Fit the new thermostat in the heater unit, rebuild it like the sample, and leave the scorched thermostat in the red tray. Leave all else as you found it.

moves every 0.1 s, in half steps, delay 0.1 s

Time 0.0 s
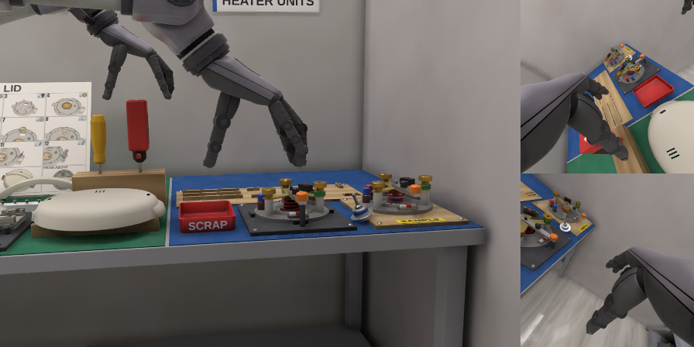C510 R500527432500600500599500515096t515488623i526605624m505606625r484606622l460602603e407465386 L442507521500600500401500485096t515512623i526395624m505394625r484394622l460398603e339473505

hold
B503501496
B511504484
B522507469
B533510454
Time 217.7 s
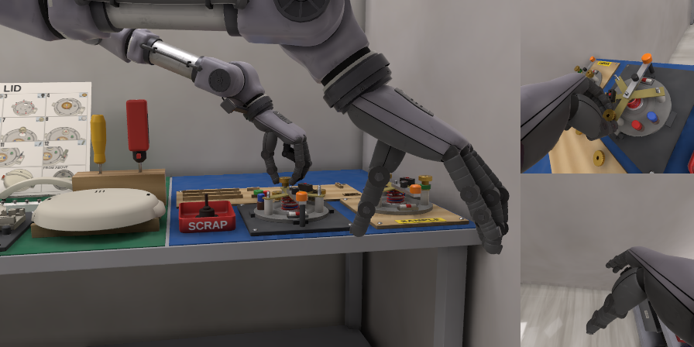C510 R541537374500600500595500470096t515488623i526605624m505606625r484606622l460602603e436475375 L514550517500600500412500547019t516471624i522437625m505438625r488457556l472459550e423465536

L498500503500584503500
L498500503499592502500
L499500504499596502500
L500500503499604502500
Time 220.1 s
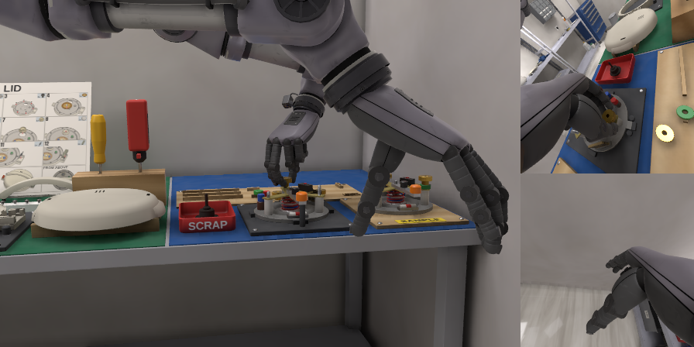C510 R541537375500600500595500470096t515488623i526605624m505606625r484606622l460602603e436475374 L514550517500600501549499587026t514476624i522434625m505435625r488457556l472459550e458469517

L500500500498394499500t500499500
L498500499498394499500m500498500r500501503l500501503
L498498499497394498500
L497500500498402496500r500501504l500502503
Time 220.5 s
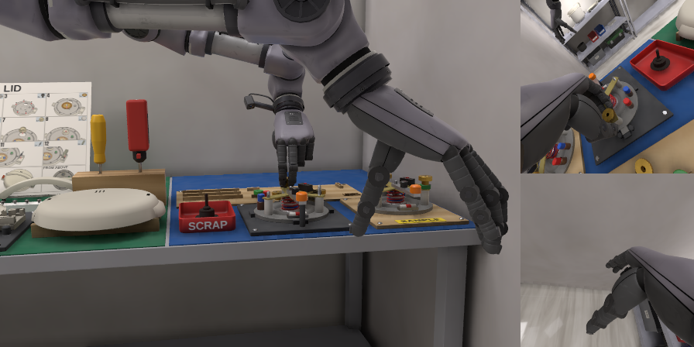C510 R540537375500600500595500470096t515488623i526605624m505606625r484606622l460602603e436475374 L514550517499600501472498596027t514476624i522433625m505433625r488458558l472460552e437465533

L499500502500408497500i500499500r500501503l500501502
L500500500500414497500l500501502
L501500498500420497500
L500500497500422497500r500500501
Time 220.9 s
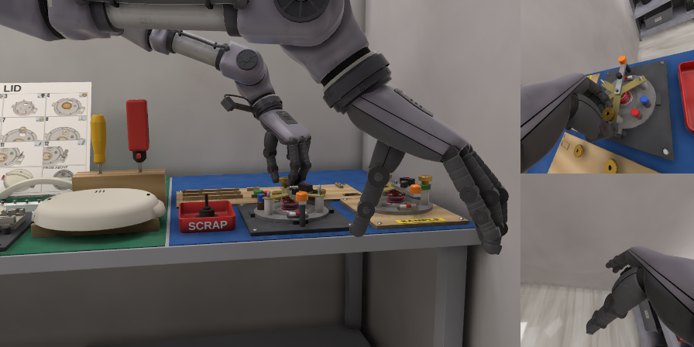C510 R541537375500600500595500470096t515488623i526605624m505606625r484606622l460602603e436475374 L514550518498600500418498557028t514475624i522432625m505432625r489459561l473462555e423465536

L500498497500422497500
L500500497501420496500
L500500497502414497500
L501500498501406498500
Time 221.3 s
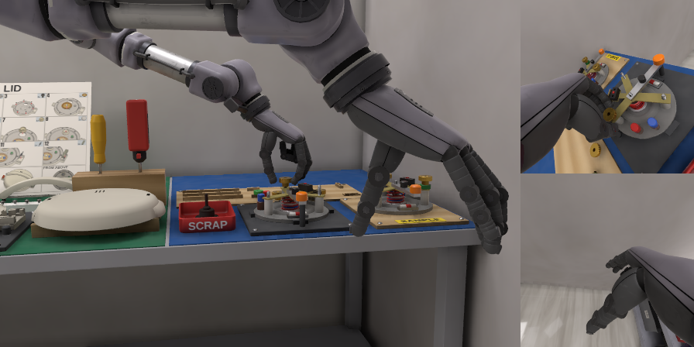C510 R540537375500600500595500470096t515488623i526605624m505606625r484606622l460602603e436475375 L514550517499600499400499502028t514475624i522432625m505432625r489459562l473462555e414474526

L502500501501396498500
L500500500503394500500
L501500498503392500500r500501502l500500502
L501500498503394500500
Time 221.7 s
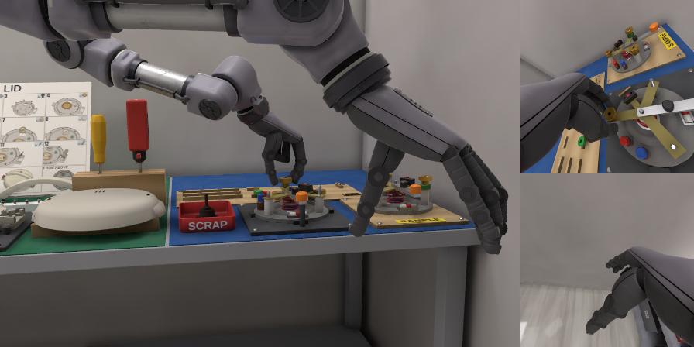C510 R540537375500600500595500470096t515488623i526605624m505606625r484606622l460602603e436475375 L514550517500600499427499432028t514475624i522432625m505432625r489459562l473462555e417484508

L500500500502394501500r500500502l500501503
L500500500502394501500r500500502
L503498500502394501500
L501498498502394501500t501499500l500500501
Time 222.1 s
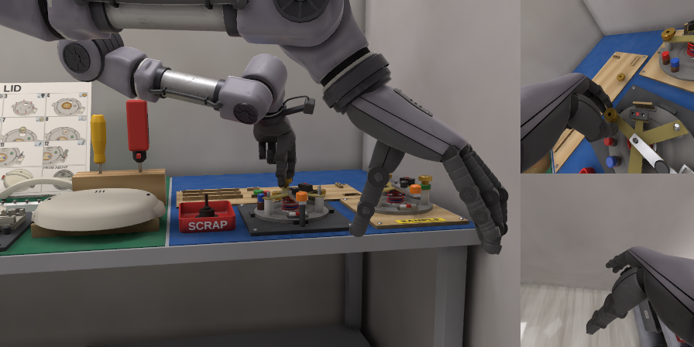C510 R541537375500600500595500470096t515488623i526605624m505606625r484606622l460602603e436475375 L514550517501600499497499400028t514475624i522432625m505432625r489460565l473463559e434487495

L500498500500394503500r500500501
L500500500500396503500
L500498500500394503500
L500498500500392503500
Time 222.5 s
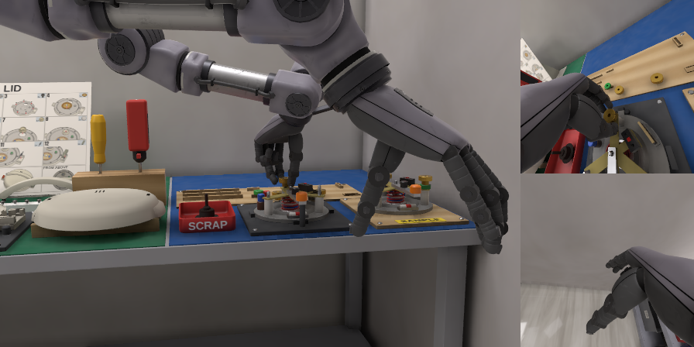C510 R540537375500600500595500470096t515488623i526605624m505606625r484606622l460602603e436475375 L514550517501600500569499427028t515475624i522432625m505432625r489460566l473463559e455482491

L500498500500410503500
L500498500499452502500
hold
hold
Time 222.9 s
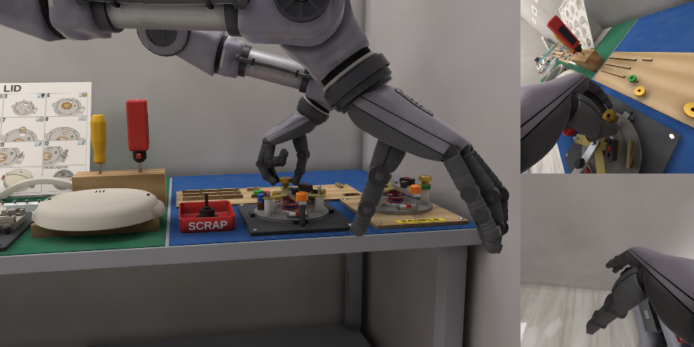C510 R541537375500600500595500470096t515488623i526605624m505606625r484606622l460602603e436475375 L514550517500600500596500472028t515475624i522432625m505432625r489460566l473463559e464476493

hold
Lt500497500i500501500m500503500
L500500500500502500500t500495500i500504500m500505500
Lt499500500
Lt500501500i500504500m500505500
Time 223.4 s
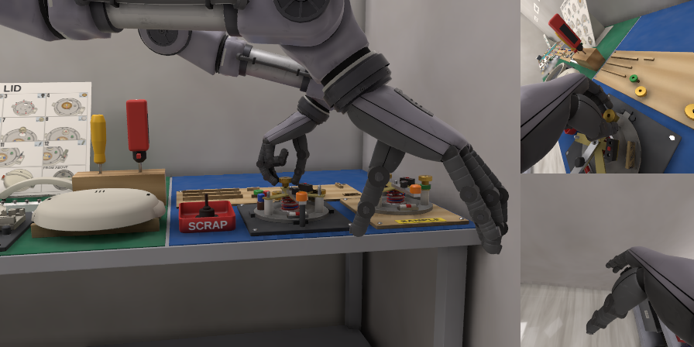C510 R541537375500600500595500470096t515488623i526605624m505606625r484606622l460602603e436475375 L514550517500600500596500471023t515473625i522434625m505436625r489460566l473463559e464476492

L497500500500502500500i500504500m500505500
L499500502500504500500i500504500m500505500
L500500500500510500500i500504500m500499500
L501500498500524500500t500496499i500499500m500501499
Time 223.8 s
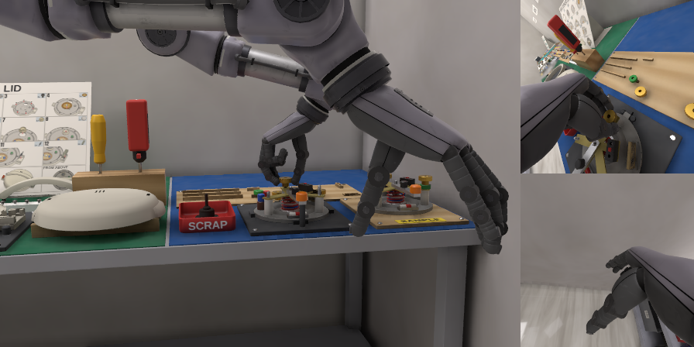C510 R540537375500600500595500470096t515488623i526605624m505606625r484606622l460602603e436475375 L514550517500600500595500468021t515475625i522438625m505440626r489460566l473463559e463477492

L501500498500556500500t500491498i500502499m500504498r500500499l500500499
L500500500500588500500t500489497i500504498m500506498r500500497l500500497
L498502499501602498500t500490498i500506498
L500500500501606498500t500489498i499507498r500500497l500500497
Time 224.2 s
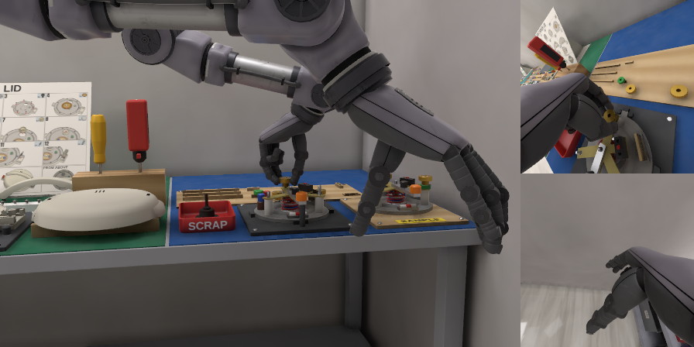C510 R541537375500600500595500470096t515488623i526605624m505606625r484606622l460602603e436475374 L514550517500600499569500427019t516473624i522437625m505440625r489460564l473463557e450484491

L500500500500604500500t500488497m500505498r500500497l500500498
L500500500500606500500i499508498m500506498r500500497l500500498
L498500499501608498500r500500497l500500498
L498500499501608498500r500499497l500499498
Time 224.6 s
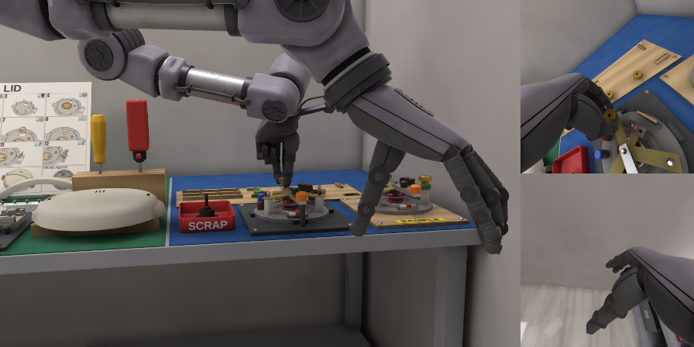C510 R541537375500600500595500470096t515488623i526605624m505606625r484606622l460602603e436475374 L514550517499600500497500400018t516472624i522437625m505440625r489460560l473463555e430487497

L498502499501606498500m500506497l500499498
L498502499498604499500
L498500499497608500500r500499498l500499498
L498502499497606500500
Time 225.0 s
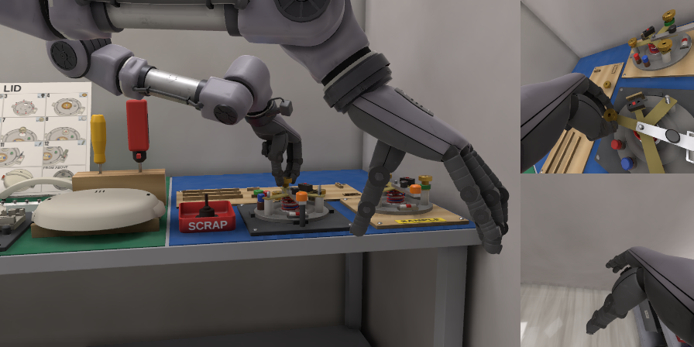C510 R541537375500600500595500470096t515488623i526605624m505606625r484606622l460602603e436475374 L514550517499600501426500432018t516471624i522436626m505440625r488459558l473462552e416482512

L497502498498604499500
L496500499498600499500
L496500499497592500500
L497502500497584500500
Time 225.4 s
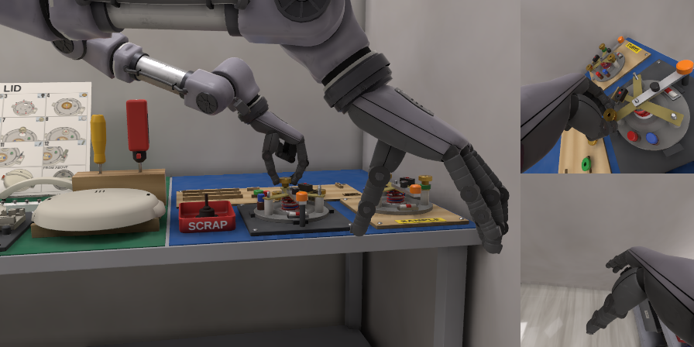C510 R541537375500600500595500470096t515488623i526605624m505606625r484606622l460602603e436475375 L514550517500600501400500502018t516471624i522436626m505439625r488458556l472461551e415472528

L497502500497580500500
L494502501498578503500
L494502501499576504500
L496502502499584502500
